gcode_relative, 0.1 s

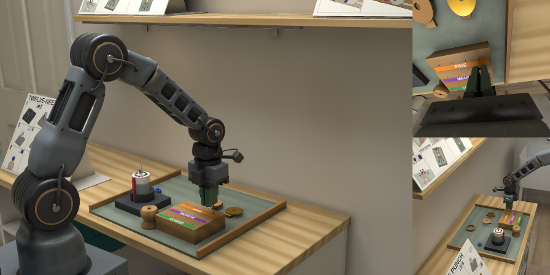R 454 -130 945, 0 -1 -100, -9 -100 1, 4. Camera -500 -845 1464, 77 58 -28, 59 -80 -3

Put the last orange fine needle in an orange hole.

G91 G1 X0.3 Y0.4 Z17.3 A0.0 B0.0 C0.0 S0.0
